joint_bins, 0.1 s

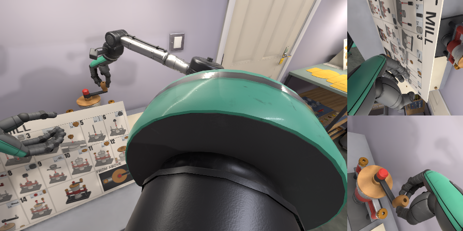R joints 31 79 -16 78 79 -62 -5, 501 -590 238, 2 -3 -100, 100 -9 3, 20, tips 15 27 124, 23 62 125, 6 62 125, -10 43 56, -22 42 51. L joints 82 -4 -75 66 103 -68 140, 419 -286 283, -27 -95 -17, 1 -18 98, 30, tips 15 -24 124, 21 -69 126, 4 -69 125, -12 -70 122, -28 -72 109. Torso joints 336. Base. Head -73 38. Camera 44 -83 565, 20 -76 -62, -96 -29 4

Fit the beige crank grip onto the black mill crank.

126 130 129 129 129 129 129 13 128 128 128 128 128 128 128 128 128 128 128 128 128 128 128 128 128 128 128 128 128 128 79 128 128 128 128 128 128 128 128 128 128 128 128 128 128 128 128 128 128 128 128 128
